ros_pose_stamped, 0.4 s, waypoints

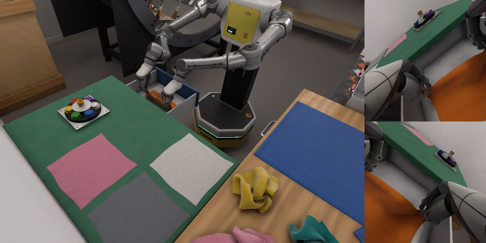R 730 -241 762, 1 0 -100, 100 2 1, 0, tips 18 45 133, 26 60 135, 6 58 134, -12 47 60. L 732 -42 761, 1 0 -100, -100 5 -1, 0, tips 18 -47 133, 26 -60 136, 6 -57 134, -11 -47 60. Base. Camera 1431 614 1593, -55 -43 -71, -66 75 6
right_pose: {position: {x: 0.7301, y: -0.2411, z: 0.7619}, orientation: {x: 0.698, y: 0.716, z: 0.004, w: 0.002}}
right_gripper: {position: 0.0000}
right_thumb: {thumb_x: 0.0178, thumb_y: 0.0454, thumb_z: 0.1327}
right_index: {index_x: 0.0258, index_y: 0.0600, index_z: 0.1354}
right_middle: {middle_x: 0.0063, middle_y: 0.0580, middle_z: 0.1339}
right_ring: {ring_x: -0.0115, ring_y: 0.0470, ring_z: 0.0601}
left_pose: {position: {x: 0.7323, y: -0.0416, z: 0.7614}, orientation: {x: -0.689, y: 0.725, z: -0.002, w: 0.005}}
left_gripper: {position: 0.0000}
left_thumb: {thumb_x: 0.0180, thumb_y: -0.0465, thumb_z: 0.1330}
left_index: {index_x: 0.0256, index_y: -0.0599, index_z: 0.1357}
left_middle: {middle_x: 0.0063, middle_y: -0.0569, middle_z: 0.1340}
left_ring: {ring_x: -0.0107, ring_y: -0.0466, ring_z: 0.0605}
base: {forward: 0.0000, left: 0.0000, turn_left: 0.000}

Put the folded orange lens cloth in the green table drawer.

right_pose: {position: {x: 0.7509, y: -0.2416, z: 0.7397}, orientation: {x: 0.698, y: 0.716, z: 0.005, w: 0.003}}
right_thumb: {thumb_x: 0.0189, thumb_y: 0.0560, thumb_z: 0.1290}
right_index: {index_x: 0.0243, index_y: 0.0530, index_z: 0.1328}
right_middle: {middle_x: 0.0061, middle_y: 0.0540, middle_z: 0.1320}
right_ring: {ring_x: -0.0116, ring_y: 0.0471, ring_z: 0.0601}
left_pose: {position: {x: 0.7532, y: -0.0418, z: 0.7397}, orientation: {x: -0.689, y: 0.724, z: -0.005, w: 0.006}}
left_gripper: {position: 0.0002}
left_thumb: {thumb_x: 0.0190, thumb_y: -0.0569, thumb_z: 0.1290}
left_index: {index_x: 0.0237, index_y: -0.0512, index_z: 0.1324}
left_middle: {middle_x: 0.0067, middle_y: -0.0528, middle_z: 0.1323}
left_ring: {ring_x: -0.0107, ring_y: -0.0467, ring_z: 0.0604}
base: {forward: -0.0001, left: 0.0000, turn_left: 0.000}
